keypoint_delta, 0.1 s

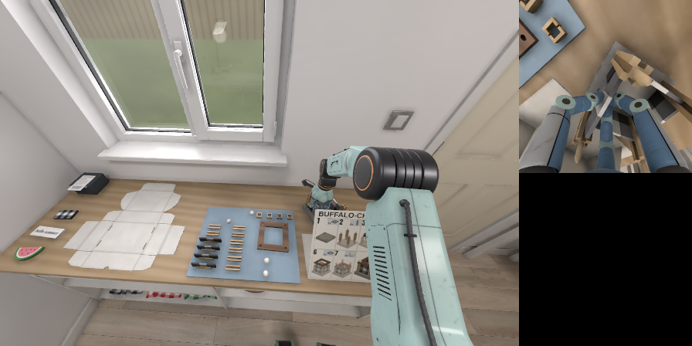R 281 702 499, 1 100 -1, 93 0 37, 0, tips 0 -10 144, 3 5 145, -5 5 144. Base. Camera 789, 0 69 73, 100 0 0

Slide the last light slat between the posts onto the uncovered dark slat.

R500476499456500482544500518t500533474i464475455m536477459 B500500500
